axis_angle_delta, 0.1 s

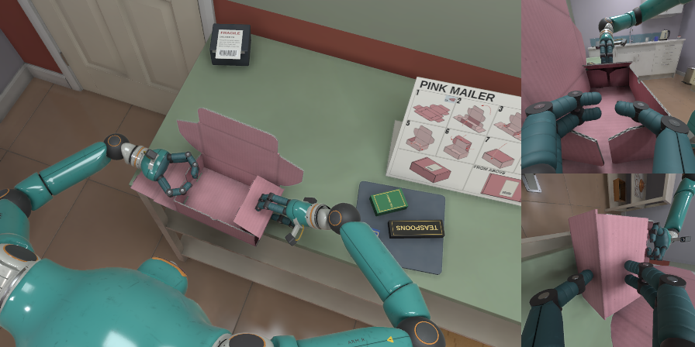R 438 -138 80, 6 78 -62, 4 62 79, 44, tips 0 -30 145, 12 31 146, -12 32 147. L 449 77 83, -5 -99 -11, -99 6 -13, 16, tips 0 17 129, 12 -16 130, -12 -16 131. Base. Camera 10 -302 1232, 41 17 -90, 35 -94 -2

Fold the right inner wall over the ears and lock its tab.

right position: 0.3 0.9 -0.5; rotation: -0.99 0.11 -0.05 9.2; gripper: 4.5; thumb: 0.0 -0.2 0.1; index: 0.0 0.0 0.0; middle: 0.0 -0.1 0.0
left position: -0.2 0.1 -1.3; rotation: -0.99 -0.05 0.16 0.6; gripper: 1.9; thumb: 0.0 0.2 0.2; index: 0.0 0.0 0.0; middle: 0.0 0.0 0.0
base: 0.0 0.0 0.0
